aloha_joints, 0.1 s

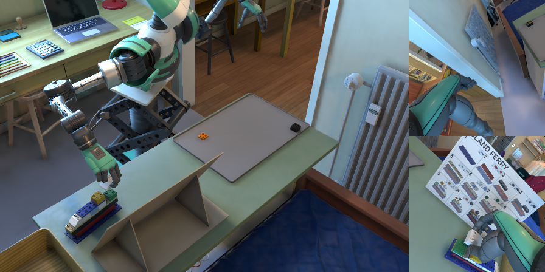R joints 117 132 -84 98 95 -73 -20, 242 -681 140, 0 0 -100, 96 -27 0, 25, tips 15 25 124, 24 66 125, 8 66 126, -10 43 56, -22 42 51. L joints 7 56 56 129 75 -111 10, 362 436 210, 0 0 -100, -100 0 0, 96, tips 15 12 123, 21 -106 124, 4 -106 125, -13 -107 122, -28 -104 102. Torso joints 168. Base. Camera 876 -1442 1115, -29 71 -64, 92 38 1
[0.123, 0.971, 0.976, 2.254, 1.307, -1.933, 0.171, 1.00, 0.015, 0.012, 0.123, 0.021, -0.106, 0.124, 0.004, -0.106, 0.125, -0.013, -0.107, 0.122, -0.028, -0.104, 0.102, 2.042, 2.310, -1.458, 1.705, 1.660, -1.277, -0.357, 0.27, 0.015, 0.025, 0.124, 0.024, 0.066, 0.125, 0.008, 0.066, 0.126, -0.010, 0.043, 0.056, -0.022, 0.042, 0.051, 0.168, 0.000, 0.000, 0.000]

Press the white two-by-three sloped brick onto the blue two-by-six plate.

[0.124, 0.972, 0.976, 2.254, 1.308, -1.933, 0.171, 1.00, 0.015, 0.012, 0.123, 0.021, -0.106, 0.124, 0.004, -0.106, 0.125, -0.013, -0.107, 0.122, -0.028, -0.104, 0.102, 2.040, 2.232, -1.436, 1.471, 1.689, -1.312, -0.518, 0.11, 0.019, 0.058, 0.112, 0.022, 0.051, 0.120, 0.006, 0.048, 0.118, -0.010, 0.042, 0.056, -0.021, 0.042, 0.051, 0.167, 0.000, 0.000, 0.000]
